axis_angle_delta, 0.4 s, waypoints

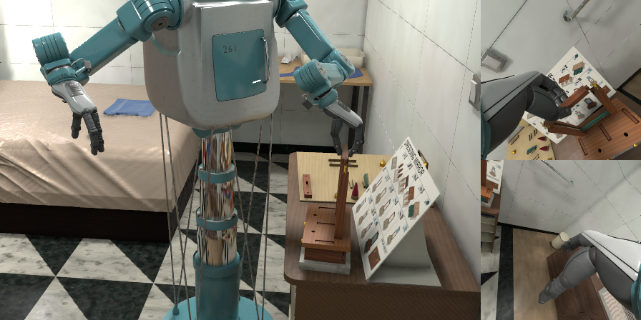R 189 -541 395, -1 1 -100, 100 -1 -1, 96, tips 15 -12 123, 21 106 124, 4 106 125. L 473 58 308, 1 0 -100, -79 -62 -1, 11, tips 15 -34 125, 24 -60 125, 7 -60 126. Base. Camera 1310 -1065 832, -69 62 -38, 66 75 1

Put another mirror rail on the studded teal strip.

right position: 0.0 0.0 0.0; thumb: 0.0 0.0 0.0; index: 0.0 0.0 0.0
left position: 0.2 0.2 -10.6; rotation: -0.19 0.80 -0.57 2.9; gripper: 0.0; thumb: 0.1 -1.4 -0.4; index: -0.1 0.6 -0.2; middle: -0.1 0.9 -0.4
base: 0.0 0.0 0.0
